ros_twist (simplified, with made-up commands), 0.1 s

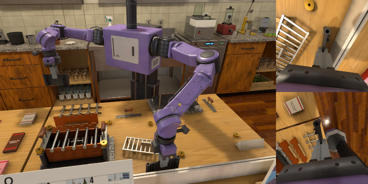R 439 -272 212, -1 -1 -100, -81 -58 1, 4. L 531 463 59, 0 0 -100, 67 74 0, 4. Base. Camera 974 631 636, -73 -47 -49, -54 84 0

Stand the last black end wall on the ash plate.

right_twist: {linear: {x: -0.059, y: 0.119, z: 0.009}, angular: {x: 0.00, y: 0.00, z: 0.66}}
right_gripper: {position: 0.000}
left_twist: {linear: {x: 0.001, y: -0.023, z: 0.151}, angular: {x: 0.00, y: 0.01, z: -0.17}}
left_gripper: {position: 0.000}
cmd_vel: {linear: {x: 0.000, y: 0.000}, angular: {z: 0.00}}
